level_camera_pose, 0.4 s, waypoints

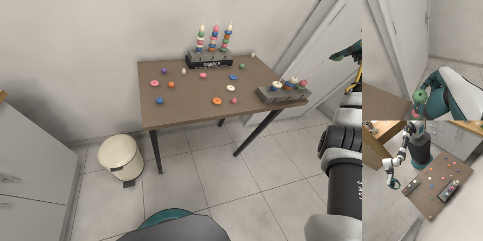R 606 202 495, -18 80 58, 96 1 29, 18, tips 15 23 125, 15 69 125, 6 45 63, -10 43 56, -22 42 51. Base. Head -14 37. Camera 409, 5 79 62, 100 -6 0
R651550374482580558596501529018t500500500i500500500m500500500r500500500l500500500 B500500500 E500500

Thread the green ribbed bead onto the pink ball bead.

R649554379483580558596500529003t501512497i502488497
